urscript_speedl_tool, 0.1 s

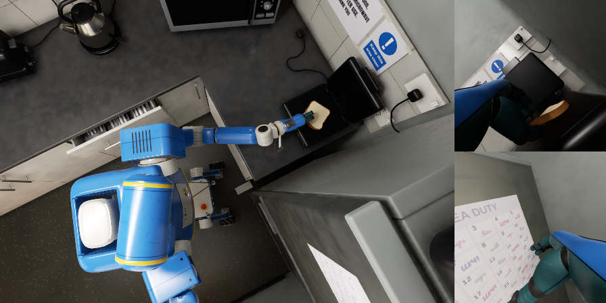R 204 667 -328, 69 48 55, 64 -6 -76, 96, tips 15 -12 123, 21 106 124, 4 106 125. L 354 1229 307, 66 67 34, -60 74 -30, 29, tips 15 -25 124, 21 -69 125, 4 -69 125. Base. Camera 1306, 0 99 13, 100 0 0

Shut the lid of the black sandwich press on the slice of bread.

speedl(in_tool([0.000, 0.000, 0.000, 0.00, 0.00, 0.00]), a=5) # right
rq_move(0) # right
set_thumb([0.000, 0.000, 0.000]) # right
set_index([0.000, 0.000, 0.000]) # right
set_middle([0.000, 0.000, 0.000]) # right
speedl(in_tool([-0.003, -0.059, -0.145, -0.12, 0.02, -0.02]), a=5) # left
rq_move(175) # left
set_thumb([0.000, 0.000, 0.000]) # left
set_index([0.000, 0.000, 0.000]) # left
set_middle([0.000, 0.000, 0.000]) # left
set_base([0.000, 0.000, 0.00])
